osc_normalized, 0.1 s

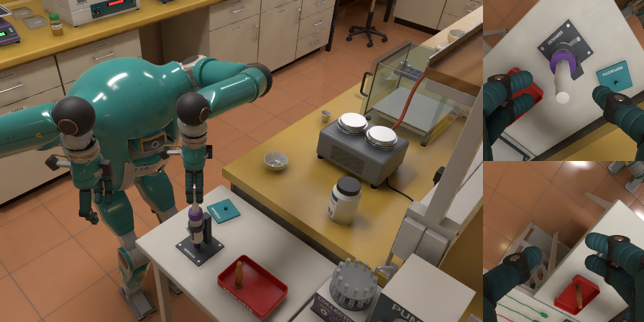R 441 -313 301, 0 0 -100, -68 73 0, 39, tips 0 -29 145, 12 28 146, -12 28 146. L 473 -78 235, -1 -1 -100, -77 64 0, 54, tips 0 36 145, 12 -36 147, -12 -35 146. Base. Camera 1100 -540 968, -55 54 -64, 68 73 3

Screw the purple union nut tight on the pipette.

[0.000, 0.000, 0.000, 0.000, 0.000, 0.000, 0.38, 0.000, 0.000, 0.000, 0.000, 0.000, 0.000, 0.000, 0.000, 0.000, -0.019, 0.055, 0.124, 0.006, 0.000, 0.067, 0.11, 0.000, 0.000, 0.000, 0.000, 0.000, 0.000, 0.000, 0.000, 0.000, 0.000, 0.000, 0.000]
